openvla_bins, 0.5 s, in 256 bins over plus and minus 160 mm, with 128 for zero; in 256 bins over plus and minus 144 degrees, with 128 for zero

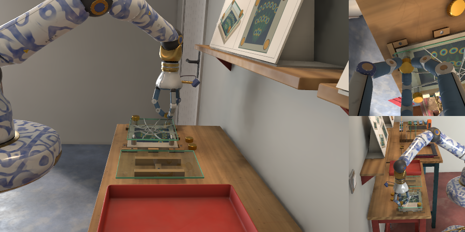R -22 -10 995, -5 96 29, -63 19 -75, 19, tips 0 -18 146, 15 8 146, -15 9 145. Base. Camera 342, 6 -96 -29

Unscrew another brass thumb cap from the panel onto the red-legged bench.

138 116 126 127 155 135 7 128 128 128 128 129 128 128 127 128 128 128 128
